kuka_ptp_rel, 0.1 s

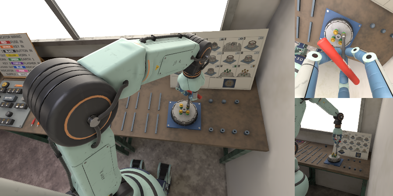R joints 33 9 107 6 56 61, 358 -232 211, 0 0 -100, -12 -99 0, 9, tips 0 -14 146, 10 6 147, -10 6 147. Torso joints 236. Base. Camera 21 -212 810, 45 23 -87, 15 -97 -18

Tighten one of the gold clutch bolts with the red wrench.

PTP_REL {A1 0.41, A2 -0.36, A3 0.56, A4 0.07, A5 -0.18, A6 2.88}
GRIP(33.5)
SET_thumb({thumb_x 0.0, thumb_y -3.1, thumb_z -0.2})
SET_index({index_x 2.8, index_y 1.4, index_z -0.3})
